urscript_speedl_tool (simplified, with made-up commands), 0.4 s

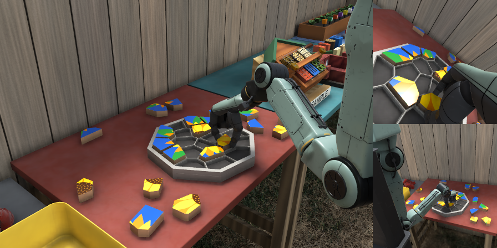R 117 550 939, 0 100 0, -71 0 70, 23, tips 20 26 148, 20 84 150, 8 53 76, -13 51 67. Base. Camera 606, 0 47 88, 100 0 0

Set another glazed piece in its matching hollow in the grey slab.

speedl(in_tool([0.000, 0.000, 0.005, 0.00, 0.00, 0.00]), a=5)
rq_move(202)
set_thumb([-0.001, -0.047, 0.009])
set_index([-0.005, 0.047, 0.010])
set_middle([0.000, 0.000, 0.000])
set_ring([0.000, -0.001, 0.000])
set_base([0.000, 0.000, 0.000])
